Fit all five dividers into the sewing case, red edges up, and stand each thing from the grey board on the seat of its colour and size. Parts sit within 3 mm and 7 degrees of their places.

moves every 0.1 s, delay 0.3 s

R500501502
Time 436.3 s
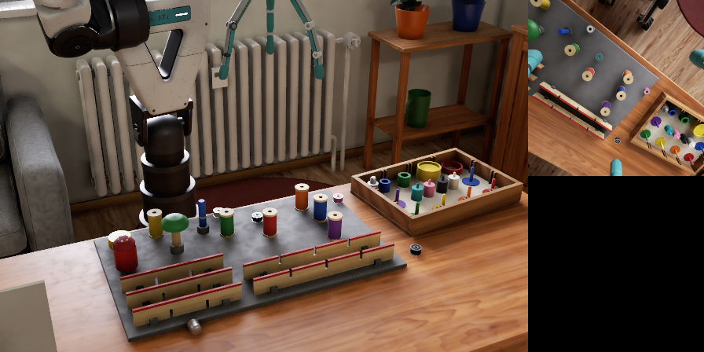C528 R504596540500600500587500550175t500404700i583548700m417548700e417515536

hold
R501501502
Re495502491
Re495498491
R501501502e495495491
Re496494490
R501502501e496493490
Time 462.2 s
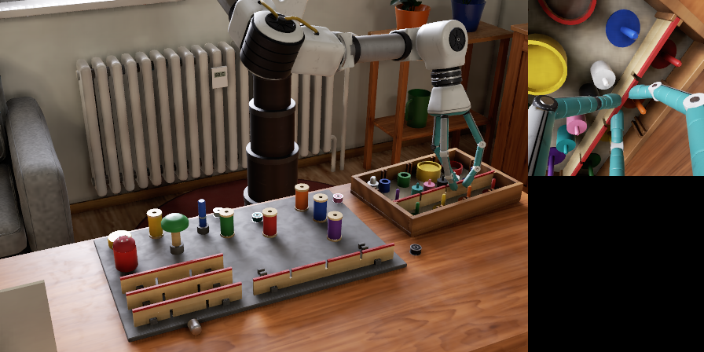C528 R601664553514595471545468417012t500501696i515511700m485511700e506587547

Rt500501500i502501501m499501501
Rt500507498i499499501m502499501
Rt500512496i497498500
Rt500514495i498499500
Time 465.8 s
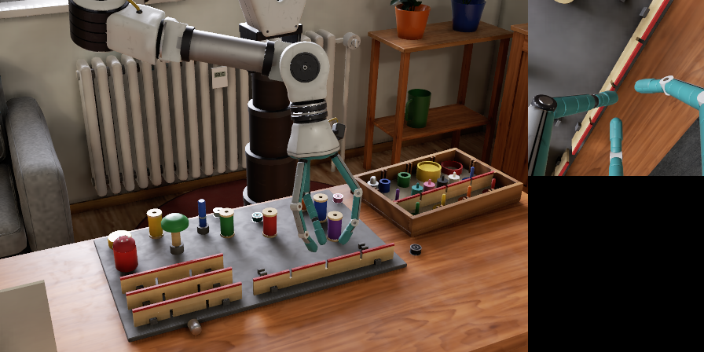C528 R525655485512595473537470412031t500496699i527516699m473516699e433570539

hold
hold
R501500503
hold
R501500503
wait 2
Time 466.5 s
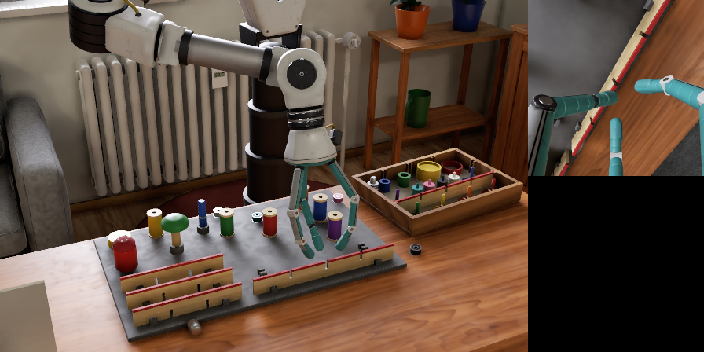C528 R525657484512595472537470412031t500496699i527516699m473516699e433571539

R501510502
R501518503
R501523503
R501520502
R500513502
R500506502
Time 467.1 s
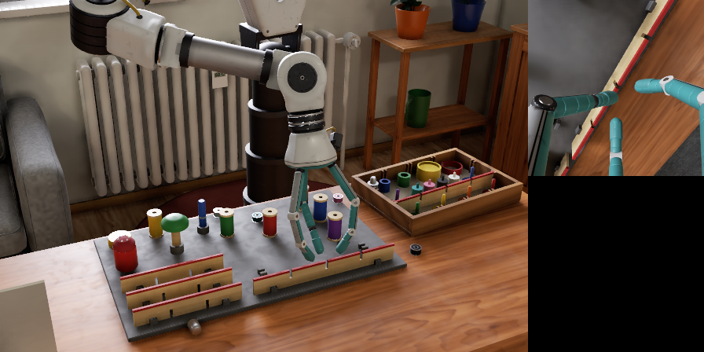C528 R525660484512595472537470412031t500496699i527516699m473516699e433572539

hold
hold
Rt500510496i489494500m511493500
hold
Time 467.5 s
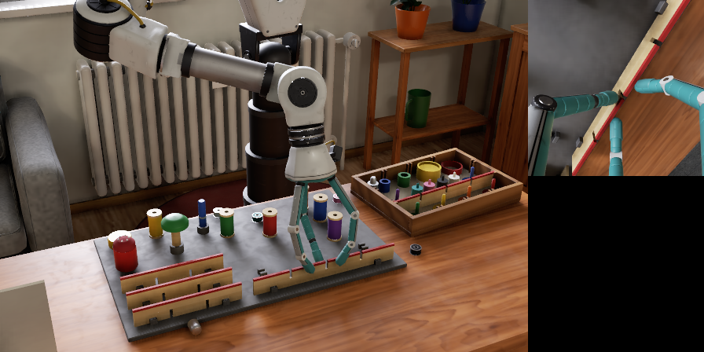C528 R525665484512595472537470412031t500496699i527516699m473516699e434575540

Rt500508496i491494500m509494500
Rt500512494i490491499m511491498
Rt500516492i490489499m512489497
Rt500519490i490486497m513486495
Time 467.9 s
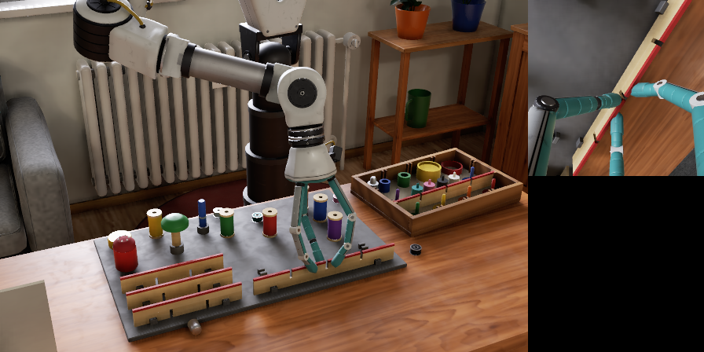C528 R525665484512595472537470412019t500500697i520513700m480513700e434575540

Ri490483495m511483494
Ri493481495m510480494
Ri495480495m508479494
hold
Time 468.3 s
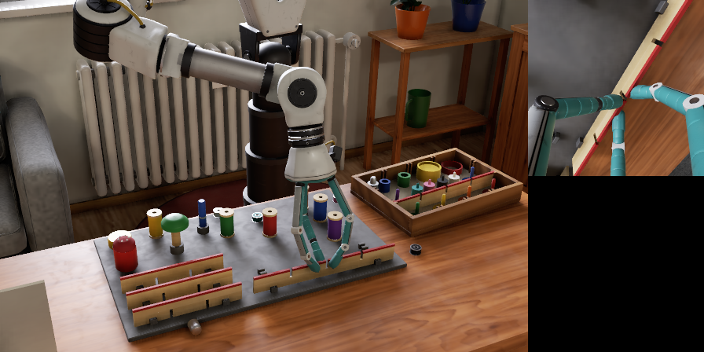C528 R525665484512595472537470412015t500502695i515512701m485512701e434575540

hold
R500491502
R501481503
R503468506e499486497
